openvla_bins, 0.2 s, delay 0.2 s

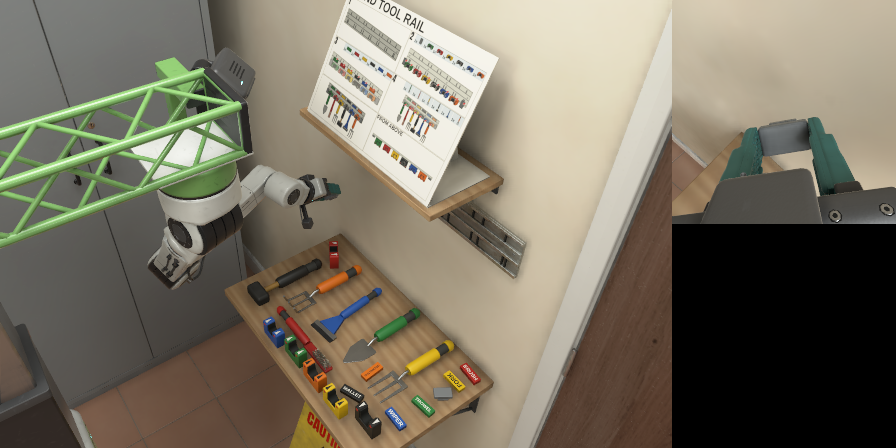R -21 -90 1791, 51 -2 86, 82 -31 -49, 45. Base. Camera 1375, 0 -74 -68

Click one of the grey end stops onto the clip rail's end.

123 109 108 131 147 86 95 128 128 128
